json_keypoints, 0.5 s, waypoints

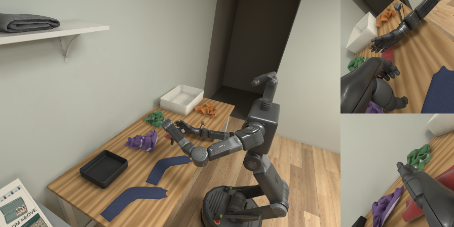R 581 10 99, 59 81 1, 80 -59 5, 30, tips 56 104 74, 27 143 97, 4 153 102, -18 145 97, -39 124 84. L 520 209 133, 0 0 -100, -8 100 0, 54, tips 15 -12 124, 21 -81 125, 4 -82 125, -13 -82 122, -28 -84 110. Base. Camera 20 1278 1052, 39 -77 -50, -88 -48 5
{"right": {"points": [509.6, -86.2, 97.6, 560.7, 25.2, 97.7, 600.8, -4.3, 100.2], "thumb": [56.0, 103.6, 74.2], "index": [26.7, 143.5, 97.0], "middle": [4.2, 153.4, 102.4], "ring": [-18.0, 144.6, 97.1], "little": [-38.9, 123.9, 84.0]}, "left": {"points": [520.8, 208.5, 252.7, 517.5, 245.6, 132.7, 523.4, 171.4, 132.7], "thumb": [14.5, -12.0, 124.4], "index": [21.4, -81.2, 125.2], "middle": [3.9, -81.7, 125.3], "ring": [-12.6, -82.1, 121.8], "little": [-27.6, -84.4, 109.6]}, "base": [0.0, 0.0, 0.000]}

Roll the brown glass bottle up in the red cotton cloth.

{"right": {"points": [544.1, -97.6, 94.1, 595.1, 13.8, 95.5, 635.2, -15.7, 97.2], "thumb": [55.9, 103.7, 74.2], "middle": [4.2, 153.4, 102.3], "ring": [-17.1, 144.3, 97.9], "little": [-43.7, 122.8, 85.2]}, "left": {"points": [521.2, 208.4, 252.6, 517.8, 245.7, 132.6, 523.7, 171.1, 132.6], "thumb": [14.6, -11.7, 124.4], "index": [21.4, -80.9, 125.2], "middle": [3.9, -81.6, 125.3], "ring": [-12.5, -81.8, 121.8], "little": [-27.4, -83.8, 109.6]}, "base": [-0.1, -0.1, 0.000]}
